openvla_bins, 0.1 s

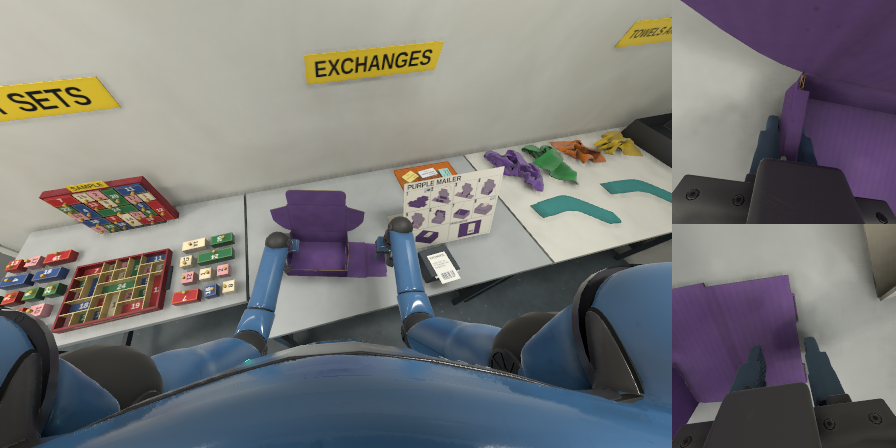R 192 134 923, -9 55 83, 100 7 6, 42. L -190 100 954, 0 17 99, 100 2 -1, 13. Base. Camera 873, 0 -55 -83

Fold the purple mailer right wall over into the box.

128 130 131 128 128 128 115 128 128 128 128 128 128 9 128 128 128
